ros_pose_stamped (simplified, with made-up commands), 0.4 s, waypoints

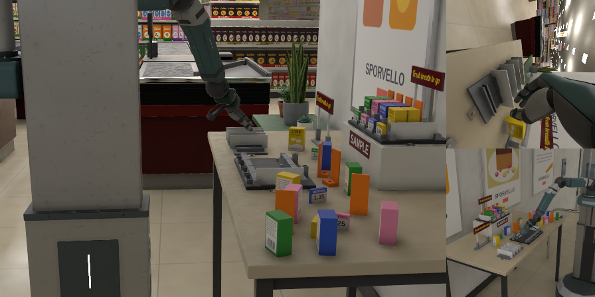R 610 -470 940, 4 -67 -74, 100 3 3, 14, tips 15 32 125, 21 61 125, 4 62 125. Base. Camera -1349 -172 1348, 97 -10 -24, -10 -99 1
pose: {position: {x: 0.6104, y: -0.4696, z: 0.9405}, orientation: {x: 0.654, y: 0.666, z: -0.239, w: 0.267}}
gripper: {position: 0.0141}
thumb: {thumb_x: 0.0150, thumb_y: 0.0324, thumb_z: 0.1248}
index: {index_x: 0.0214, index_y: 0.0614, index_z: 0.1251}
middle: {middle_x: 0.0036, middle_y: 0.0616, middle_z: 0.1255}
base: {forward: 0.0000, left: 0.0000, turn_left: 0.000}

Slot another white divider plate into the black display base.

pose: {position: {x: 0.6097, y: -0.4695, z: 0.9410}, orientation: {x: 0.654, y: 0.666, z: -0.239, w: 0.268}}
gripper: {position: 0.0142}
thumb: {thumb_x: 0.0150, thumb_y: 0.0319, thumb_z: 0.1248}
index: {index_x: 0.0214, index_y: 0.0622, index_z: 0.1252}
middle: {middle_x: 0.0036, middle_y: 0.0620, middle_z: 0.1251}
base: {forward: 0.0520, left: -0.0004, turn_left: -0.014}
